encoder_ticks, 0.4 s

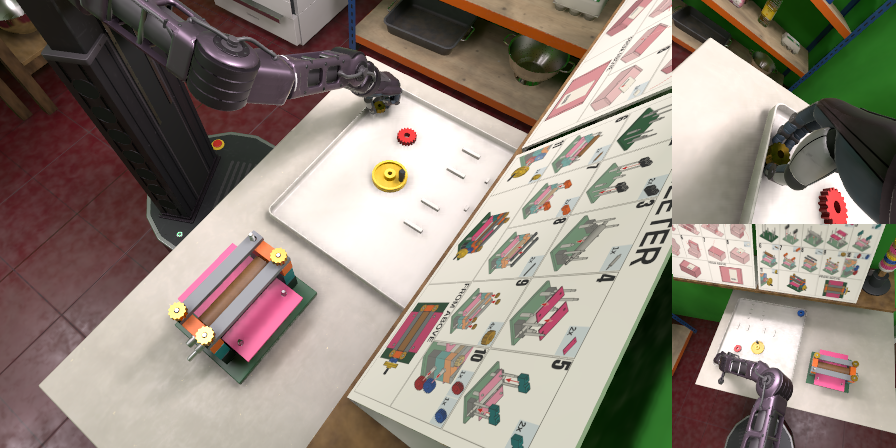R joints 77 29 -113 84 65 -24 22, 535 -28 18, 0 0 -100, 65 76 0, 20, tips 13 21 104, 20 54 105, 5 54 105, -8 33 54, -18 33 49. Torso joints 674. Base. Camera 633 -745 802, -14 46 -88, 97 22 -4
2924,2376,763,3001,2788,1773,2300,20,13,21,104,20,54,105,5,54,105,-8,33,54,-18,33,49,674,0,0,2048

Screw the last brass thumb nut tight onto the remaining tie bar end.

2958,2398,765,3043,2800,1750,2305,5,14,33,101,20,49,104,5,49,103,-8,33,52,-17,33,47,674,0,0,2048
